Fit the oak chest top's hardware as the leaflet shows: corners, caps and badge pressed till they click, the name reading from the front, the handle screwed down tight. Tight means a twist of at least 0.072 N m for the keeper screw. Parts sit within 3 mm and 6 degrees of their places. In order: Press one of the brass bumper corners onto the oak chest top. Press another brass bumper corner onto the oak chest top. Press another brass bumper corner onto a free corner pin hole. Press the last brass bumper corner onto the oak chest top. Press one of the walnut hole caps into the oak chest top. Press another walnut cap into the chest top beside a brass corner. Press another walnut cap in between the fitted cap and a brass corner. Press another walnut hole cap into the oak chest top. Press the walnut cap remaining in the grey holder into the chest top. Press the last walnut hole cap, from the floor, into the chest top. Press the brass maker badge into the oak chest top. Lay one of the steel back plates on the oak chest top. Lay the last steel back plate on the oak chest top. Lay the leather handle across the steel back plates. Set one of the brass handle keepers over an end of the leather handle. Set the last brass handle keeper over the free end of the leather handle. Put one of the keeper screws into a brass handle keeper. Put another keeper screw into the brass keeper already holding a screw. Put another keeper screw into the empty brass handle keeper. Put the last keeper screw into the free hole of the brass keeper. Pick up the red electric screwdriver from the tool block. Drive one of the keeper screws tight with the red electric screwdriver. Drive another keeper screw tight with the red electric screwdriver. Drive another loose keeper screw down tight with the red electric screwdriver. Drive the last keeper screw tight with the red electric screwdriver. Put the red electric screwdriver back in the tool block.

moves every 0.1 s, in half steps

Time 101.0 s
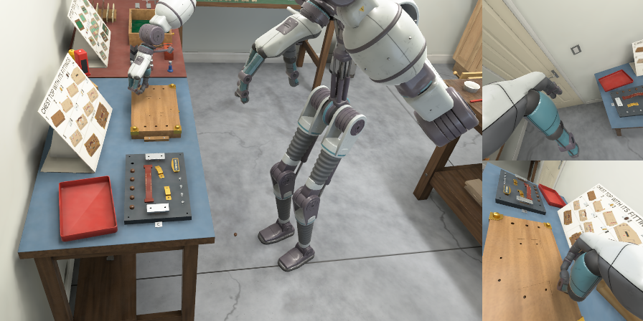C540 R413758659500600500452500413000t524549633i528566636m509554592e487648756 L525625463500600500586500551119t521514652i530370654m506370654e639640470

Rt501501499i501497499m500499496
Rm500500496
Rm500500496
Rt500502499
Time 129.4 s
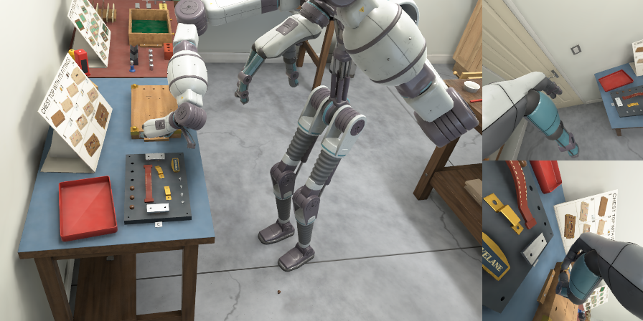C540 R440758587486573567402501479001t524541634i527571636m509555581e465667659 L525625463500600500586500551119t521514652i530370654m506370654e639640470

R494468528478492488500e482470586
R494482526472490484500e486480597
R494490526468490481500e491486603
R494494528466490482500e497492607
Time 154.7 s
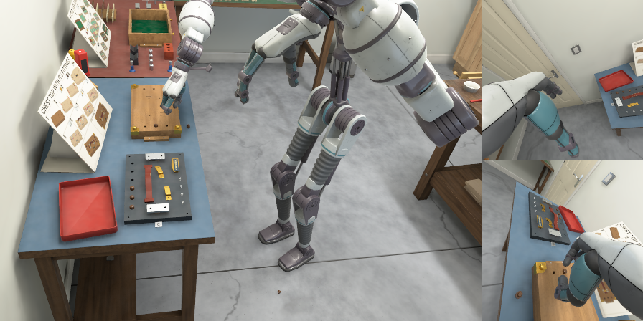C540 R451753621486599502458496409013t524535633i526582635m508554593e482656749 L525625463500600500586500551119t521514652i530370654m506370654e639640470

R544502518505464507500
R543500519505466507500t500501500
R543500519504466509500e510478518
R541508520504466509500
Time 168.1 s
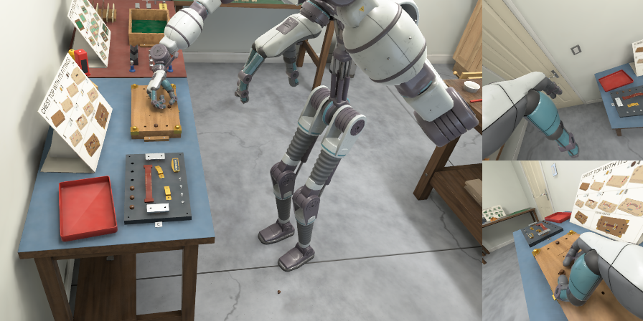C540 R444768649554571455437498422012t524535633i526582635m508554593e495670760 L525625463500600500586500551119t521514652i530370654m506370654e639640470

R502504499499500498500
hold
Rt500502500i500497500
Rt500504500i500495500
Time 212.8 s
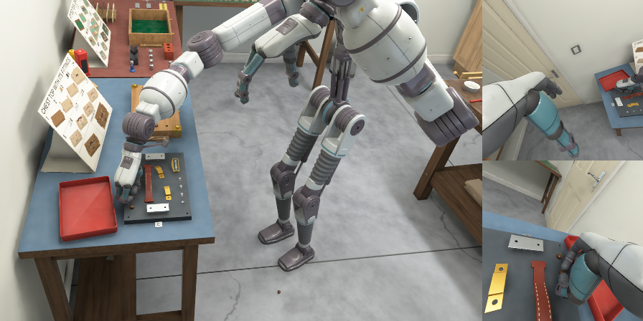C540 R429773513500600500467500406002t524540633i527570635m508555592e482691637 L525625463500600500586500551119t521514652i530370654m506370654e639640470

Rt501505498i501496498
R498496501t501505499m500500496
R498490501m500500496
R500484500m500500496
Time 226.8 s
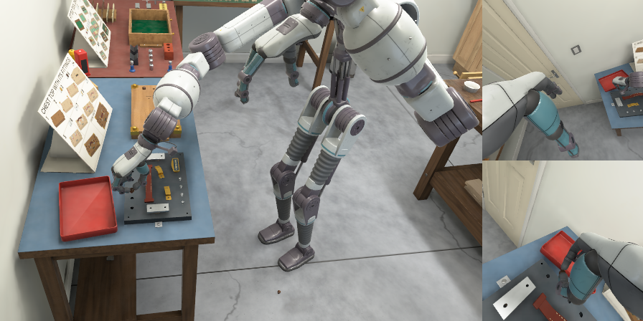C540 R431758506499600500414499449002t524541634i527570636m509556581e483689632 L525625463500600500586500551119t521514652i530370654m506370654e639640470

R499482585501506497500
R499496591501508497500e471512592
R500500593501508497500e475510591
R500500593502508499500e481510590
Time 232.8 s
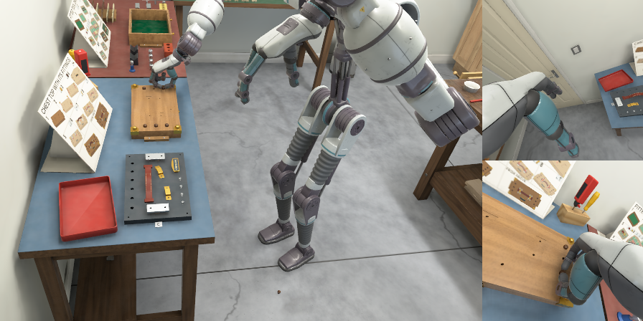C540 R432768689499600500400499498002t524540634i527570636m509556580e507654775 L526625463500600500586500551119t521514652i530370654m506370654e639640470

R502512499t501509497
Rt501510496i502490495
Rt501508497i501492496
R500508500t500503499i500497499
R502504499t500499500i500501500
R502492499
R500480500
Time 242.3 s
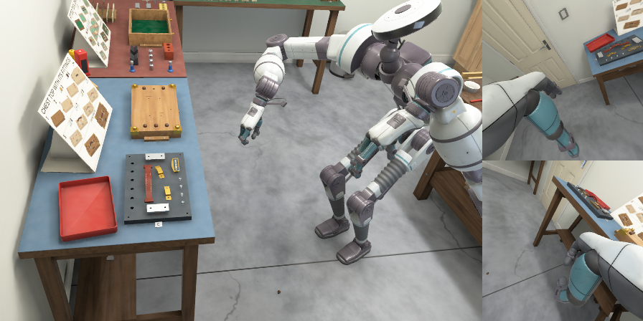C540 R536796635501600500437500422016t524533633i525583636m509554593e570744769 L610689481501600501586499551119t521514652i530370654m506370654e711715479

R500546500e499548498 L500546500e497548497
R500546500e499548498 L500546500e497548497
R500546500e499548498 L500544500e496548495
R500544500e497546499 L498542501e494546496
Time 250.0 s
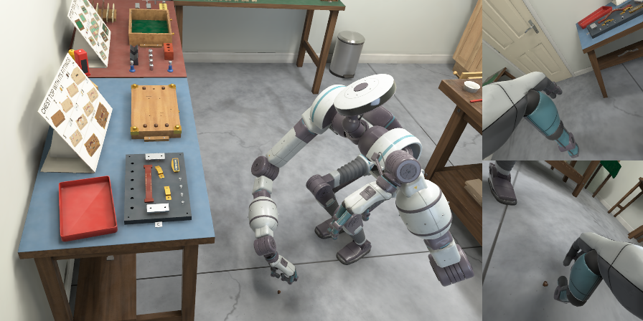C540 R593949562500600500593500463016t524533633i525583636m509554593e566870675 L610754481500600500586500551119t521514652i530370654m506370654e704785471

R503540501
R502546499
R503548501
R501548502
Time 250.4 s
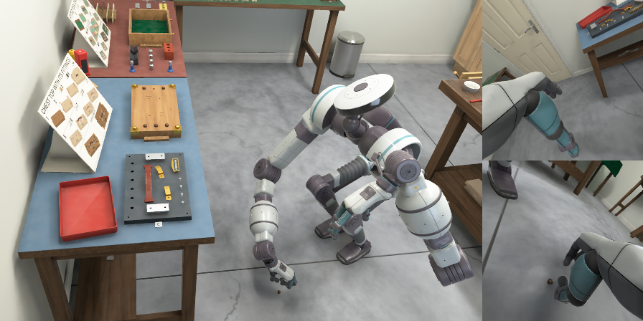C540 R593960562500600500593500463016t524533633i525583636m509554593e569872673 L610754481500600500586500551119t521514652i530370654m506370654e704785471

R500548500
R502548499
R502540499500498500500
R501530502
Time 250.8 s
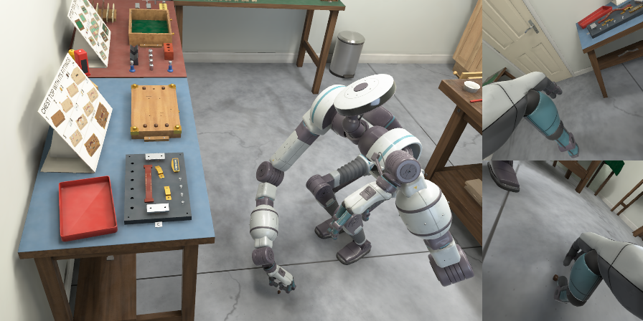C540 R594969562501600500593500464016t524533633i525583636m509554593e573874670 L610754481500600500586500551119t521514652i530370654m506370654e704785471

R500516500
hold
hold
hold
R500502500
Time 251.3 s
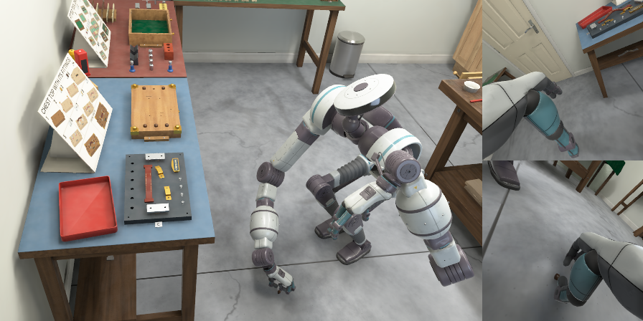C540 R594970562500600500593500464016t524533633i525583636m509554593e573874669 L610754481500600501586500551119t521514652i530370654m506370654e704785471

R499506498
R501510497
R501512497
R501512497
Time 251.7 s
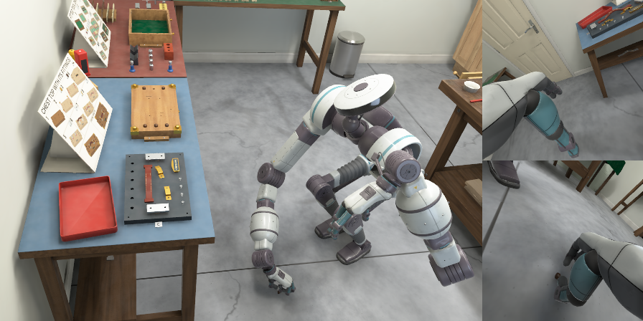C540 R594972562500600500593500464016t524533633i525583636m509554593e574874668 L610754481500600500586500551119t521514652i530370654m506370654e704785471

R499510498
R500510500
R500510500
R500512500
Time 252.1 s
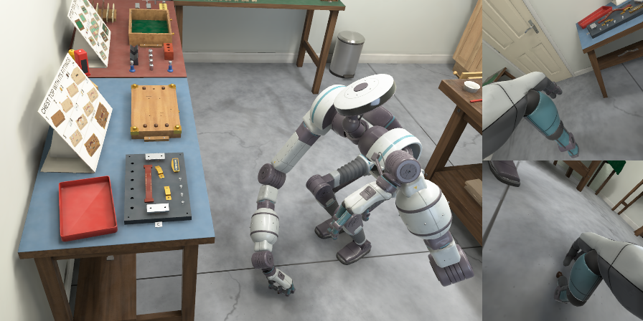C540 R594975562500600500593500464016t524533633i525583636m509554593e575875667 L610754481500600500586500551119t521514652i530370654m506370654e704785471

R500512500
R500510500
R499510498
R499510498
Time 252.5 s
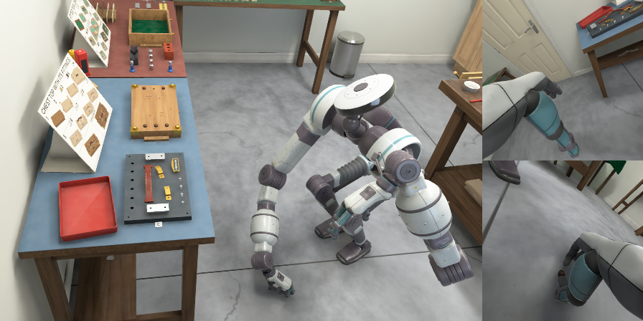C540 R594977562500600500593500464016t524533633i525583636m509554593e576875666 L610754481500600500586500551119t521514652i530370654m506370654e704785471

R500510500
R501508502e497498497
R500506500
hold
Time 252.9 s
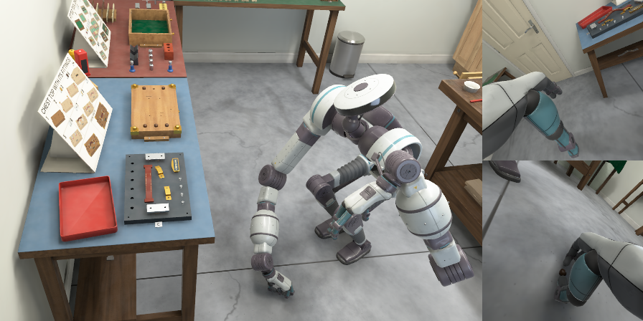C540 R594979562500600500593500464016t524533633i525583636m509554593e576875665 L610754481500600500586500551119t521514652i530370654m506370654e704785471

R501502502
R501504502
hold
R502502499
R500502500
R500504500
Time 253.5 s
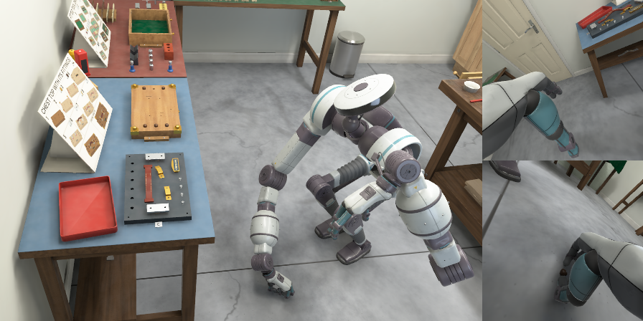C540 R594979562500600500593500464016t524533633i526583635m509554593e576875665 L610754481500600501586500551119t521514652i530370654m506370654e704785471

R500504500i500501500
R500500500
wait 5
R500496500
R498492501
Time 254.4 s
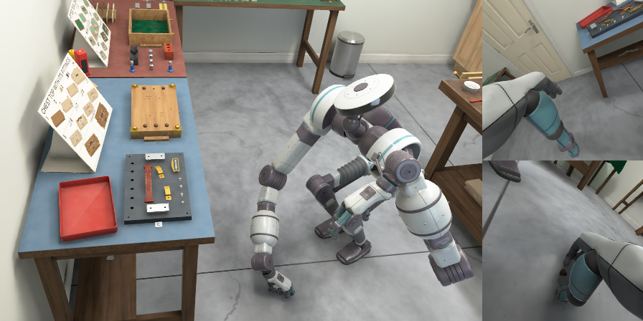C540 R594979562500600500593500464016t524533633i526584635m509554593e576875665 L610754481500600501586500551119t521514652i530370654m506370654e704785471

R499492503
R499494503
hold
R500498500
Rt500501500i500498500
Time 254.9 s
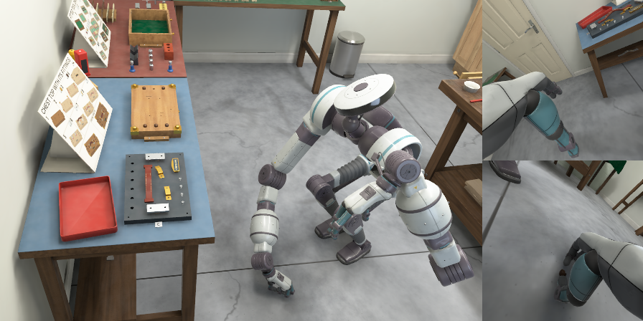C540 R594978562500600500593500464016t524533633i526584635m509554593e576875666 L610754481500600501586500551119t521514652i530370654m506370654e704785471

Rt500505500i500495500
hold
Ri500495500
Ri500495500
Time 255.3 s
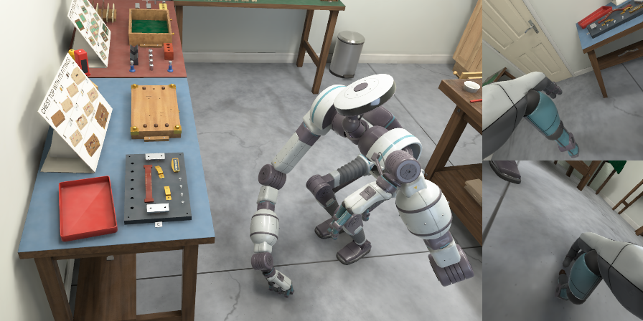C540 R594978562500600500593500464009t524537633i526579635m509554593e576875666 L610754481500600501586500551119t521514652i530370654m506370654e704785471

Ri500495500
Rt500501500i501495500
Rt500502500i500495500
Rt500504500i500495500
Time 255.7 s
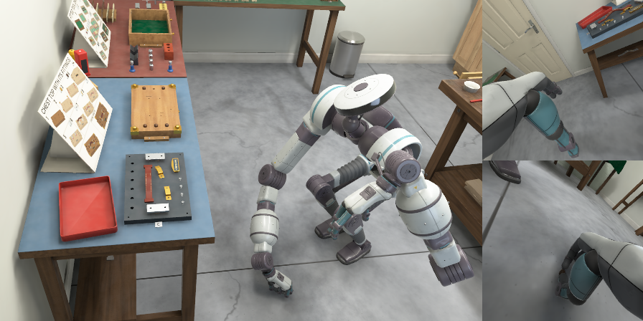C540 R594978562500600500593500464004t524539633i527573635m509554593e576875666 L610754481500600501586500551119t521514652i530370654m506370654e704785471

Rt500504500i500495500
Rt500504500i501495500
Rt500501499i500499499
Rt501503498i501497497m500500497
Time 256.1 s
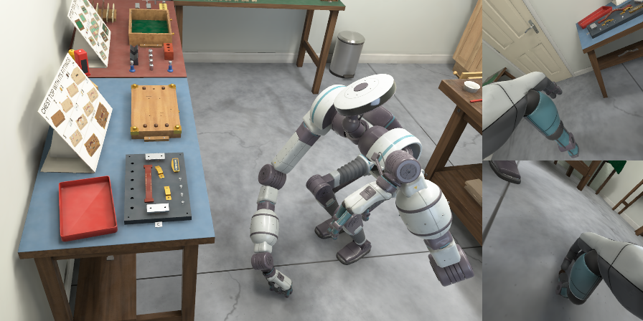C540 R594978562500600500593500464001t524540634i527570636m509554593e576875666 L610754481500600500586500551119t521514652i530370654m506370654e704785471

Rm500499496
R500500500t501505498i501495498
R500496500m500500496
R500492500m500500496
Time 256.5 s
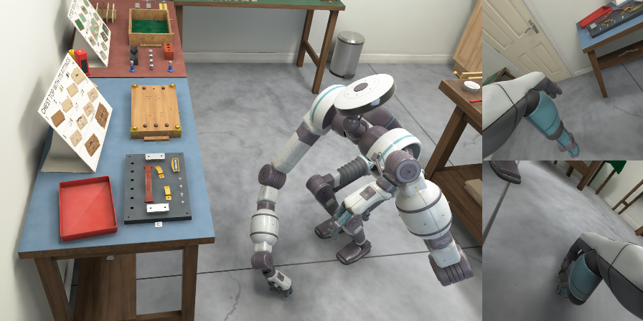C540 R594977562500600500593500464001t524540634i527570636m509554588e575875666 L610754481500600501586500551119t521514652i530370654m506370654e704785471

R500488500m500500496
R500482500m500500496
R500480500
R498482501m500501497
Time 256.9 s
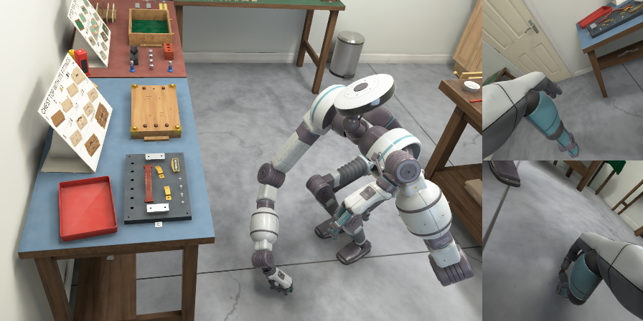C540 R594974562500600500593500464001t524540634i527570636m509554583e574874668 L610754481500600501586500551119t521514652i530370654m506370654e704785471

hold
hold
R500500500
hold
R500496500
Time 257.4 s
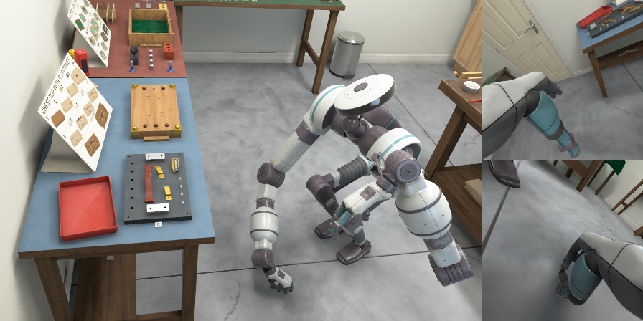C540 R593973562500600500593500464002t524540634i527570636m509555582e574874668 L610754481500600501586500551119t521514652i530370654m506370654e704785471

R500484500
R498464501
R492436508
R486418514
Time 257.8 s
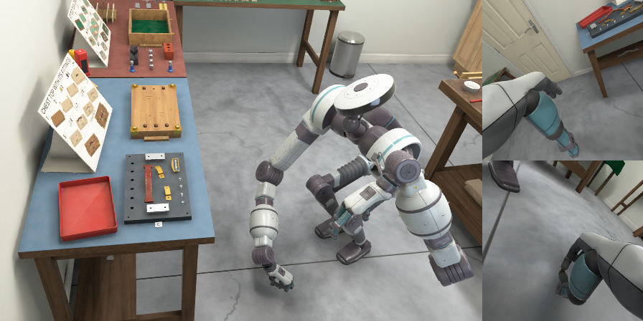C540 R593965563500600500593500464002t524540634i527570636m509555582e571873671 L610754481500600501586500551119t521514652i530370654m506370654e704785471

R478422520500510500500
R473434524502524499500
R466442532502534499500e481486573
R460442539499536498500
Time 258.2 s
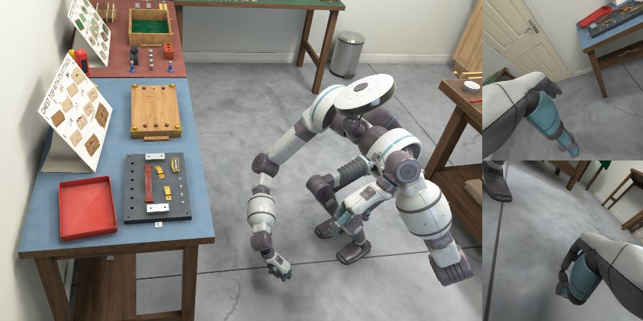C540 R588951567499600500589501454002t524540634i527570636m509555582e566870684 L610754481500600501586500551119t521514652i530370654m506370654e704785471

R454442545499538498500
R450440547500540500500
R448438548500538500500
R451436549499538498500
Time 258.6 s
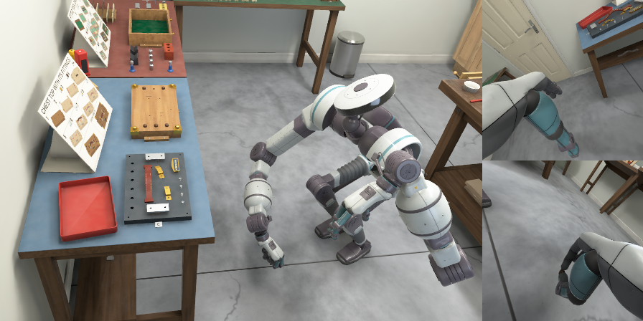C540 R577937577499600500570501429002t524540634i527570636m509555582e564866702 L610754481500600501586500551119t521514652i530370654m506370654e704785471

R449436549499540498500
R451438549500540500500
R451438549500538500500
R451438549500538500500
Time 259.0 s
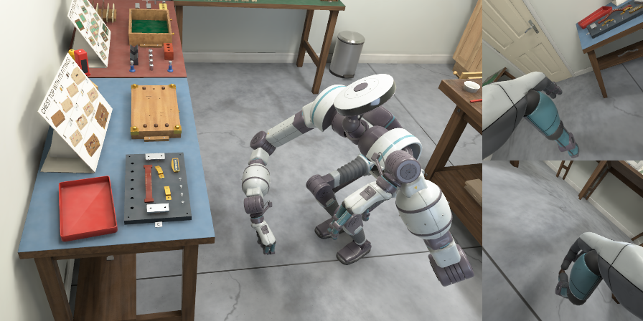C540 R569925586500600500550500413002t524540634i527570636m509555582e564860719 L610754481500600501586500551119t521514652i530370654m506370654e704785471

R452438551500538500500
R454438552502538499500
R456438551502538499500
R456438551500538500500
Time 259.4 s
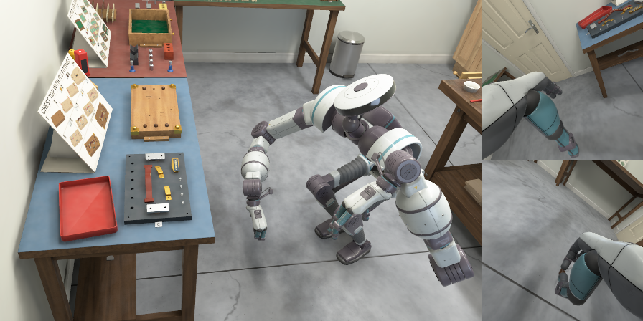C540 R557909598500600500520500402002t524540634i527570636m509555582e565854733 L610754481500600501586500551119t521514652i530370654m506370654e704785471

R459438552500538500500
R460438554500540500500
R460438554500540500500
R462438555500538500500
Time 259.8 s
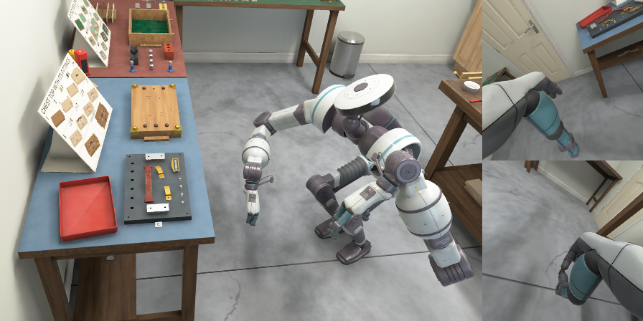C540 R549896609501600500491500400002t524540634i527570636m509555582e568846746 L610754481500600501586500551119t521514652i530370654m506370654e704785471

R462438555503538501500e506456550
R462438555503538501500
R463438552500538500500
R464440554500538500500
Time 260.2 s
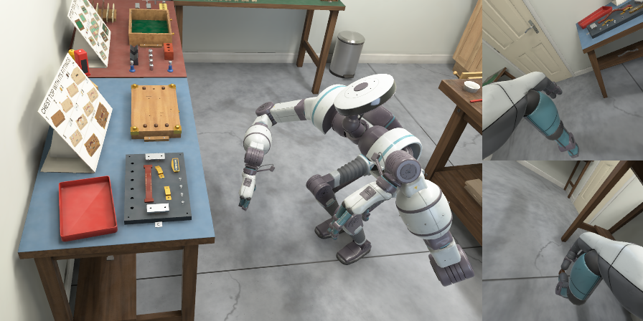C540 R542884619500600500467500405002t524540634i527570636m509555582e570837757 L610754481500600501586500551119t521514652i530370654m506370654e704785471

R462438555501538502500
R462438555503538501500
R464442550502536499500
R469448545502532499500
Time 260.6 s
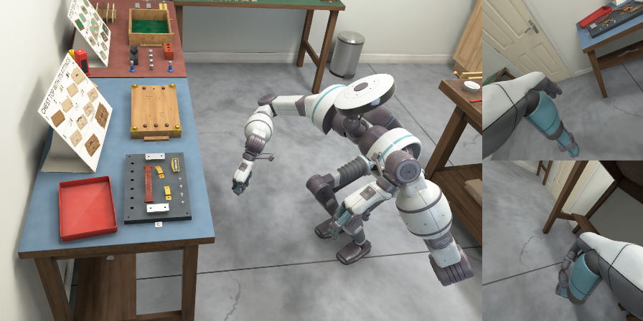C540 R533869632500600499440500420002t524540634i527570636m509555582e571827765 L610754481500600501586500551119t521514652i530370654m506370654e704785471

R478462535503524501500
R487476521503514501500
R491488510500506500500
R497496503500502500500
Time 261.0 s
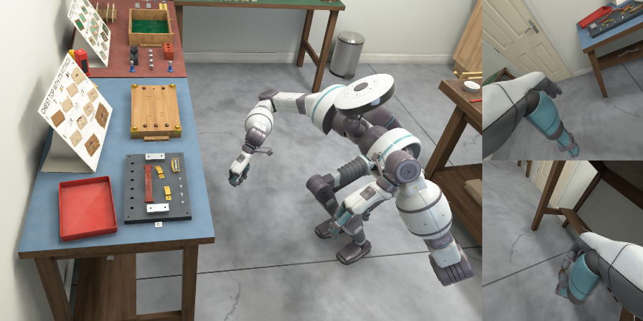C540 R529863637500600500431500428002t524540634i527570636m509555582e571822768 L610754481500600501586500551119t521514652i530370654m506370654e704785471

hold
hold
hold
R500498500 L500496500
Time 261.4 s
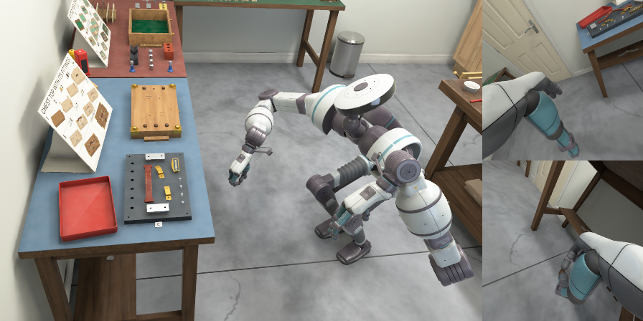C540 R530863637500600500430500428002t524540634i527570636m509555582e571823768 L610754481500600501586500551119t521514652i530370654m506370654e704785471

R500492500e498492501 L500490500e500492500
R500484500e500488500 L500484500e501484502
R500476500e504484498 L503478501e503478501
R500470500e504480498 L503470501e502472504
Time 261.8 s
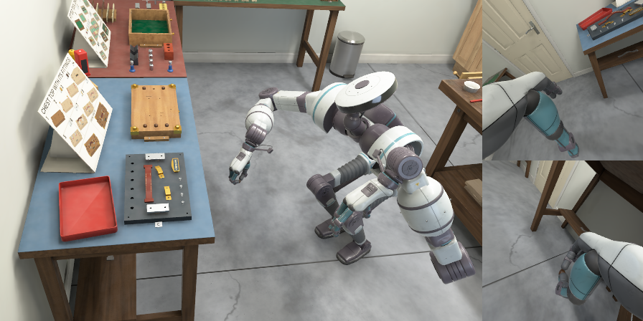C540 R530860637500600500430500428002t524540634i527570636m509555582e571820768 L610750481500600501586500551119t521514652i530370654m506370654e704782471

R500464500e504474498 L501464502e502466504
R500456500e504470498 L500456500e500460504
R500450500e503466497 L500450500e497456503
R500444500e503462497 L503444501e495452504
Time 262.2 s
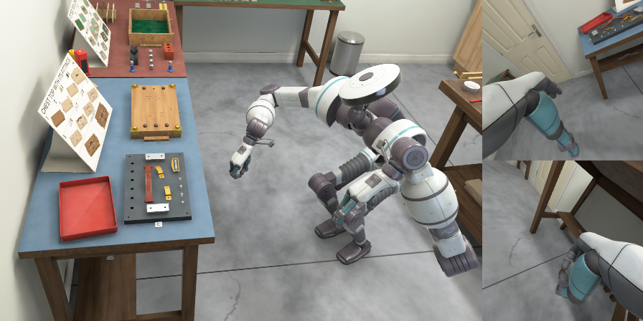C540 R530849637500600500430500428002t524540634i527570636m509555582e572814767 L610740481500600501586499551119t521514652i530370654m506370654e703773471

R500446500e504460498 L501446502e498452505
R500452500e507462497 L500452500e505454507
R500456500e508462499 L500456500498500501500e509454507
R500456500e508462499 L500456500e509456507
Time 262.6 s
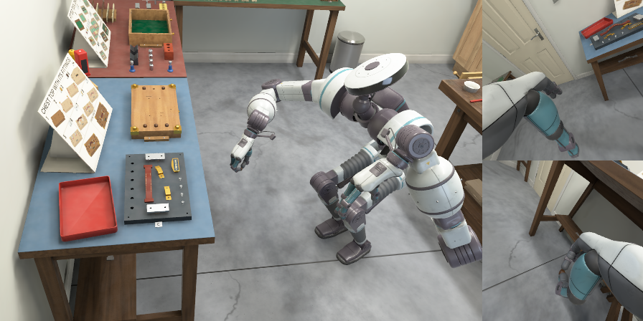C540 R529838637500600500430500428002t524540634i527570636m509555582e573806766 L611729481500600500586500551119t521514652i530370654m506370654e703763473

R500456500e508462499 L501456502e508456508
R499452498499500503500e507460497 L500452500e505454507
R499456498e508460499 L500456500e508454508
R500456500e507460497 L500458500e508456508
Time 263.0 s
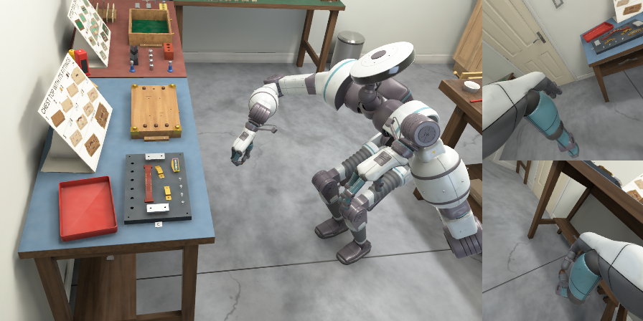C540 R529829637499600500430499428002t524540634i527570636m509555582e574797766 L611719482500600500586500551119t521514652i530370654m506370654e704752474

R500458500e507460497 L500460500e509458507
R500456500e506460498 L500456500501500502500e507454506
R500462500e506464498 L500460500e507458506
R500464500e506466498 L500462500e505462507
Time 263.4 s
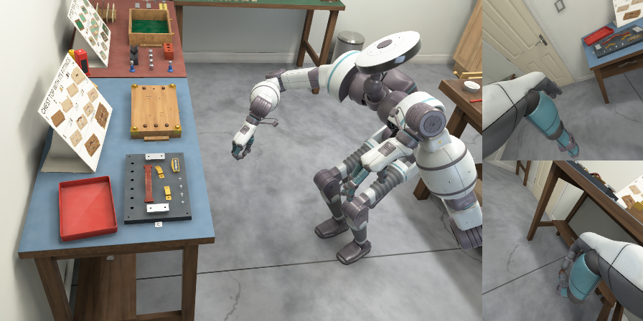C540 R529821637499600500430499428002t524540634i527570636m509555582e576789765 L611711481499600500586500551119t521514652i530370654m506370654e706743475

R500462500e506464498 L500462500e502462506
R498460501e505462496 L500460500e502460506
R500460500e505462496 L500460500e504458505
R500460500e505464496 L500462500e504458505
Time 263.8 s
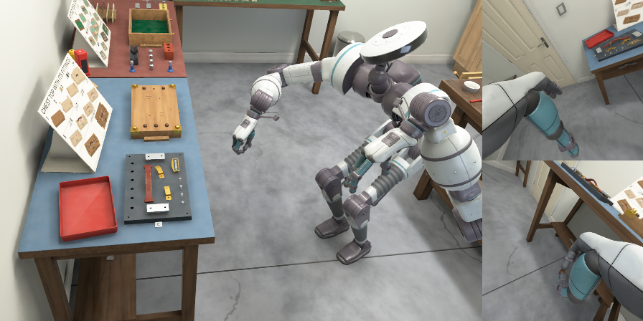C540 R529811637499600500430499428002t524540634i527570636m509555582e577781765 L611702482499600500586500551119t521514652i530370654m506370654e706735477

R500464500e506466498 L500464500e504460505
R500464500e505466496 L499464498e502462506
R500462500e503464497 L499462498e502460506
R500460500e503464497 L500460500e500460504
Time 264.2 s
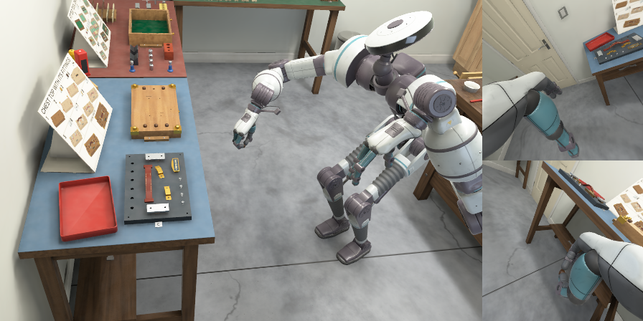C540 R529803637499600500430499428002t524540634i527570636m509555582e578774764 L610694481499600500586500551119t521514652i530370654m506370654e707726478

R500462500e503464497 L500462500e500462504
R500462500e503464497 L500462500e500462504
R500462500e501464497 L500462500e502460504
R500462500e501466497 L500462500e499462503
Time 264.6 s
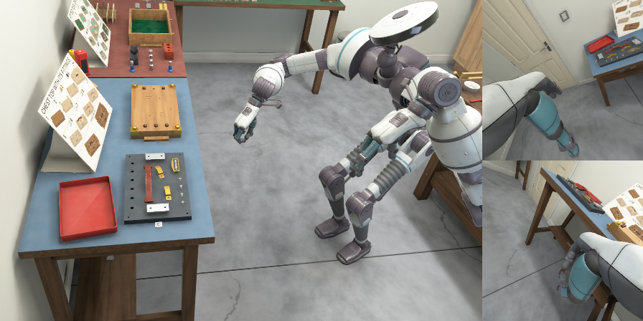C540 R529796637499600500430499428002t524540634i527570636m509555582e578766764 L610687481499600500586500550119t521514652i530370654m506370654e707718478

R500462500e501466497 L500464500e497464503
R500462500e501466497 L500464500e499464503
R500464500e501466497 L500464500e499464503
R500466500e501468497 L500464500e499464503
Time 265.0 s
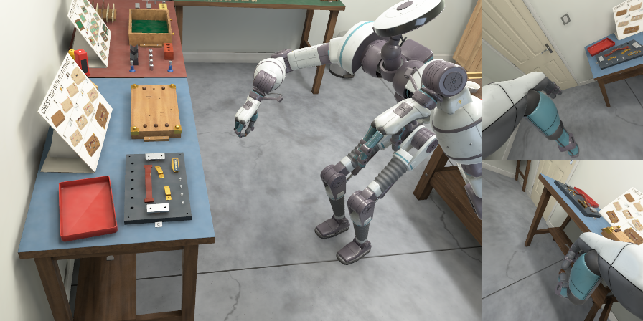C540 R529787637499600500430499428002t524540634i527570636m509555582e579759764 L610678481499600500586500550119t521514652i530370654m506370654e707711479

R500466500e501468497 L500466500e499466503
R500466500e501468497 L500466500e499466503
R500464500e501468497 L499464498e499464503
R500464500e500468496 L499462498e497464503
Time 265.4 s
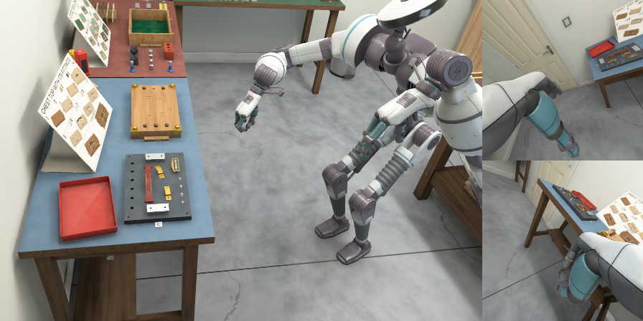C540 R529781637499600500430499428002t524540634i527570636m509555582e579752763 L610672481499600500586500550119t521514652i530370654m506370654e706703480

R500464500e501466497 L500464500e497464503
R500464500499500498500e501464497 L498464501e499464503
R500462500e501464497 L498464501e499462503
R500462500e501464497 L500462500e499462503
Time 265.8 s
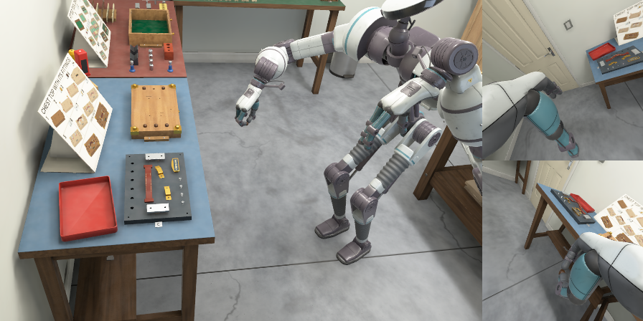C540 R529773637500600499430499428002t524540634i527570636m509555582e579745763 L610664481499600500586500551119t521514652i530370654m506370654e706696480

R500462500e501464497 L500462500e499462503
R500464500e503466497 L500464500e499462503
R500468500e503466497 L500468500e502466504
R500474500502500499500e506466498 L500474500e504468505
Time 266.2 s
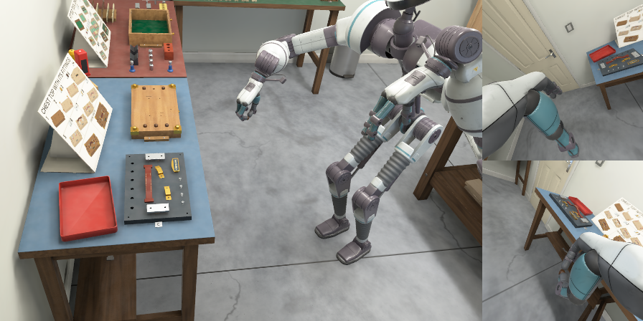C540 R529765637500600500430500428002t524540634i527570636m509555582e580738763 L610656481499600500586500551119t521514652i530370654m506370654e706688481

R500480500e507472497 L500480500499500498500e506472504
R500486500e506482500 L499488498e503482503
R503496501
L500500500502500499500
